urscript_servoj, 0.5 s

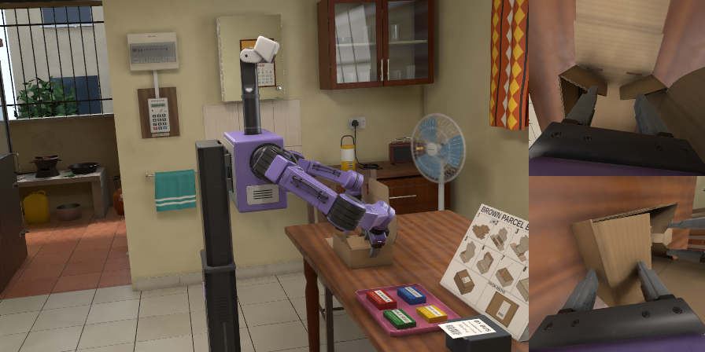R joints 53 50 99 104 -76 -51 57, 453 -64 834, 6 66 -75, 3 75 66, 65. L joints 63 42 96 103 -83 -99 -2, 462 139 835, 2 0 -100, 100 -8 2, 61. Torso joints 783. Base. Camera -240 -1903 1476, 16 97 -18, 98 -17 -6
servoj([0.9246, 0.8770, 1.7336, 1.8237, -1.3326, -0.8881, 0.9951]) # right
rq_move(78) # right
servoj([1.0998, 0.7333, 1.6730, 1.8059, -1.4477, -1.7256, -0.0395]) # left
rq_move(90) # left
set_torso([0.783])
set_base([0.000, 0.000, 0.0000])

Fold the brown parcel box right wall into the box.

servoj([1.0976, 0.7028, 1.5589, 1.8979, -1.8412, -1.2536, 1.7119]) # right
rq_move(115) # right
servoj([1.0797, 0.7207, 1.6697, 1.7619, -1.4531, -1.7043, -0.0743]) # left
rq_move(89) # left
set_torso([0.782])
